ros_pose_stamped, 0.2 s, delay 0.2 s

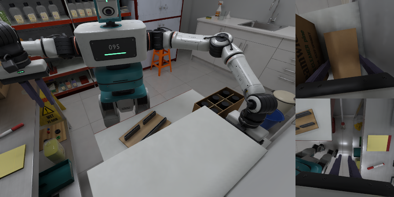R 309 -300 234, 0 0 -100, 20 -98 0, 26. L 553 450 27, 0 0 -100, 96 29 0, 109. Base. Camera 785 29 586, -75 14 -65, 21 98 -2
right_pose: {position: {x: 0.3093, y: -0.3002, z: 0.2343}, orientation: {x: 0.995, y: 0.103, z: 0.000, w: 0.000}}
right_gripper: {position: 0.0262}
left_pose: {position: {x: 0.5526, y: 0.4501, z: 0.0270}, orientation: {x: 0.595, y: 0.803, z: 0.001, w: 0.002}}
left_gripper: {position: 0.1092}
base: {forward: 0.0000, left: 0.0000, turn_left: 0.000}

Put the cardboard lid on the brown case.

left_pose: {position: {x: 0.5494, y: 0.4556, z: 0.0459}, orientation: {x: 0.592, y: 0.806, z: 0.001, w: 0.001}}
left_gripper: {position: 0.1069}
